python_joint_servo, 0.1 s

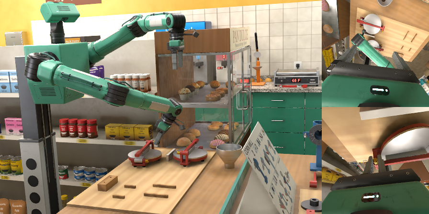R joints 72 2 -100 59 -76 86 57, 547 52 82, -48 1 -88, -2 -100 -1, 15. L joints 117 -4 -115 49 127 -90 47, 703 -56 487, 0 0 -100, 0 -100 0, 110. Torso joints 816. Camera 1130 -1971 651, -26 95 -18, 97 25 -5
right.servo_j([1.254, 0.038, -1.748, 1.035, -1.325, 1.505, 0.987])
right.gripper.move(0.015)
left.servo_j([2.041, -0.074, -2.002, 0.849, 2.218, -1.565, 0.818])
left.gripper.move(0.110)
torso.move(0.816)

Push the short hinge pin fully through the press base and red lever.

right.servo_j([1.251, 0.039, -1.749, 1.042, -1.320, 1.510, 0.989])
right.gripper.move(0.000)
left.servo_j([2.043, -0.073, -2.002, 0.853, 2.218, -1.564, 0.820])
